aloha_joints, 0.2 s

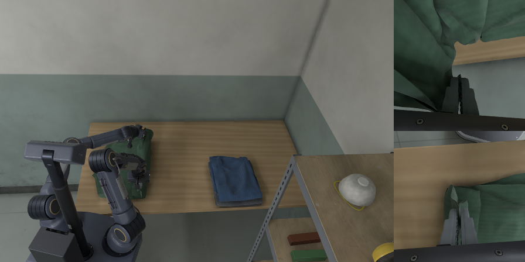R joints -66 46 -66 122 39 38 -42, 386 -131 114, 10 4 -99, -32 95 0, 4. L joints 3 83 53 49 70 -36 -134, 797 -27 121, 77 -23 -60, 29 96 0, 3. Torso joints 519. Base. Camera -625 -537 1603, 71 9 -70, 20 -98 8
[0.046, 1.443, 0.918, 0.858, 1.230, -0.630, -2.341, 0.02, -1.149, 0.808, -1.155, 2.135, 0.678, 0.664, -0.734, 0.03, 0.519, 0.000, 0.000, 0.000]

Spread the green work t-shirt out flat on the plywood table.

[0.044, 1.478, 0.906, 0.830, 1.231, -0.614, -2.349, 0.00, -1.090, 0.840, -1.097, 2.144, 0.736, 0.614, -0.785, 0.00, 0.518, 0.000, 0.000, 0.000]
